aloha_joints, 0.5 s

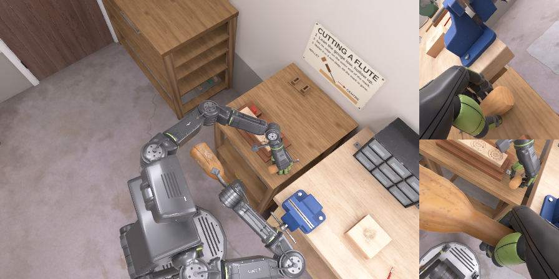R joints 82 18 -76 134 72 -93 102, 267 40 1037, -37 15 -91, 90 28 -32, 0, tips 13 50 118, 20 40 121, 5 35 117, -11 44 118, -27 46 108. L joints 74 30 -87 69 108 -54 -57, 559 85 893, 5 0 -100, -10 100 -1, 31, tips 15 -22 124, 23 -68 125, 4 -69 126, -12 -63 121, -28 -65 110. Torso joints 459. Base. Camera 107 -254 2278, 14 39 -91, 93 -37 -2
[1.296, 0.518, -1.513, 1.201, 1.884, -0.949, -1.001, 0.33, 0.015, -0.022, 0.124, 0.023, -0.068, 0.125, 0.004, -0.069, 0.126, -0.012, -0.063, 0.121, -0.028, -0.065, 0.110, 1.426, 0.321, -1.330, 2.334, 1.251, -1.631, 1.776, 0.00, 0.013, 0.050, 0.118, 0.020, 0.040, 0.121, 0.005, 0.035, 0.117, -0.011, 0.044, 0.118, -0.027, 0.046, 0.108, 0.459, 0.000, 0.000, 0.000]

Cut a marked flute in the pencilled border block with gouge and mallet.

[1.312, 0.531, -1.510, 1.236, 1.877, -0.956, -0.971, 0.17, 0.018, -0.065, 0.106, 0.020, -0.045, 0.117, 0.005, -0.052, 0.119, -0.012, -0.058, 0.120, -0.028, -0.064, 0.110, 1.418, 0.336, -1.320, 2.343, 1.248, -1.614, 1.773, 0.00, 0.022, 0.080, 0.100, 0.017, 0.015, 0.103, 0.005, 0.035, 0.118, -0.011, 0.043, 0.119, -0.026, 0.046, 0.108, 0.459, 0.000, 0.000, 0.000]
